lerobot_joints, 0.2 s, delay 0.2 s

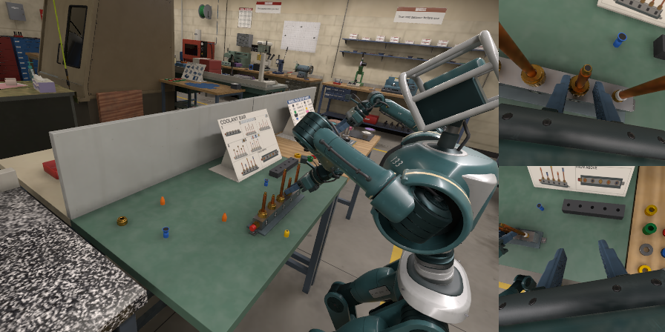R joints 83 99 -57 119 -78 74 2, 398 -403 266, 58 21 -79, 35 -94 1, 50. L joints 111 -10 -121 103 -120 73 125, 449 -77 69, 71 3 -71, 2 -100 -1, 36. Torso joints 371. Base. Camera 121 832 586, 46 -79 -42, -83 -54 10
{"right_j1.pos": 83.2, "right_j2.pos": 99.4, "right_j3.pos": -57.1, "right_j4.pos": 119.2, "right_j5.pos": -77.6, "right_j6.pos": 74.0, "right_j7.pos": 2.1, "right_grip.pos": 46, "left_j1.pos": 110.6, "left_j2.pos": -10.4, "left_j3.pos": -121.4, "left_j4.pos": 103.0, "left_j5.pos": -119.7, "left_j6.pos": 73.1, "left_j7.pos": 125.2, "left_grip.pos": 33, "t1.pos": 371.1, "forward.pos": 0.0, "left.pos": 0.0, "turn_left.pos": 0.0}

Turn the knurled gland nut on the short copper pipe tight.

{"right_j1.pos": 83.1, "right_j2.pos": 99.4, "right_j3.pos": -57.3, "right_j4.pos": 119.1, "right_j5.pos": -77.7, "right_j6.pos": 73.8, "right_j7.pos": 2.0, "right_grip.pos": 46, "left_j1.pos": 108.2, "left_j2.pos": -11.3, "left_j3.pos": -120.0, "left_j4.pos": 100.6, "left_j5.pos": -117.8, "left_j6.pos": 78.0, "left_j7.pos": 128.1, "left_grip.pos": 32, "t1.pos": 371.8, "forward.pos": 0.4, "left.pos": -0.4, "turn_left.pos": -0.1}
